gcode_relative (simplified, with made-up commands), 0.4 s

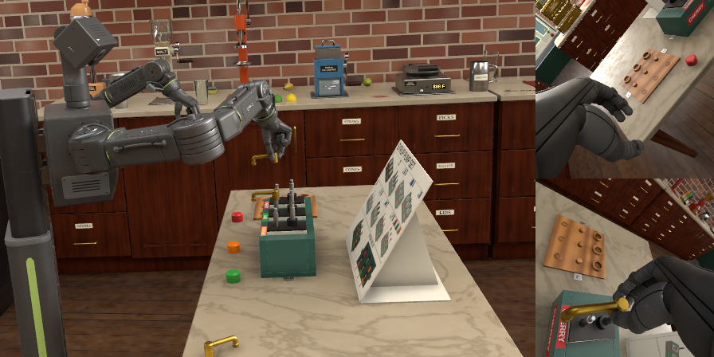R 538 -135 1032, 0 0 -100, 76 65 0, 10, tips 11 27 105, 20 50 106, 5 49 105, -8 36 47, -18 35 43. L 391 333 1052, 1 0 -100, -85 52 -1, 33, tips 12 -17 105, 20 -62 105, 5 -62 105, -8 -34 55, -18 -33 50. Base. Camera 19 -1919 1448, 26 93 -25, 96 -28 -5

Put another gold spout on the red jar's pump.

T1 G91 G1 X2.0 Y1.7 Z-32.1 A0.0 B0.0 C0.0 S0.4
T2 G91 G1 X0.0 Y0.0 Z0.0 A0.0 B0.0 C0.0 S32.3
